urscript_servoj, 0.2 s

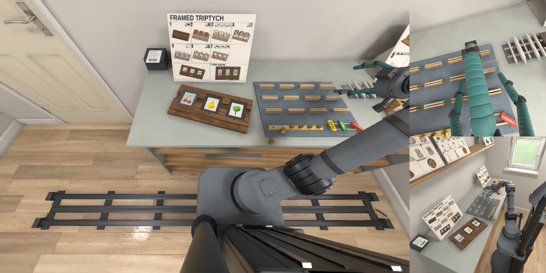R joints 72 -12 25 86 35 65 -135, 522 -474 128, 75 2 -66, 35 -86 37, 113. Torso joints 549. Base. Camera 4 170 564, 47 1 -89, 3 -100 0
servoj([1.2491, -0.2028, 0.4294, 1.5017, 0.6166, 1.1343, -2.3601])
rq_move(30)
set_torso([0.549])
set_base([0.000, 0.000, 0.0000])

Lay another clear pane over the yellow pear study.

servoj([1.2599, -0.1937, 0.4909, 1.4398, 0.6452, 1.1451, -2.4008])
rq_move(31)
